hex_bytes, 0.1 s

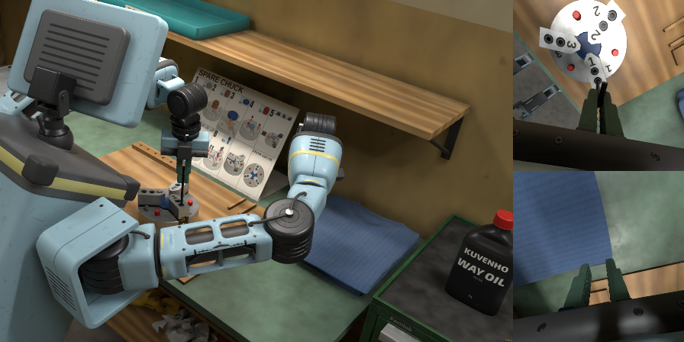R 203 731 1118, 0 100 -1, -65 0 -76, 22. L -103 705 1148, -1 100 3, 100 0 9, 6. Base. Camera 893, 6 50 86, 99 -11 0

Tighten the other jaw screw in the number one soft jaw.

800800800800800800CD18037FD80E8017FA815FFF800800800
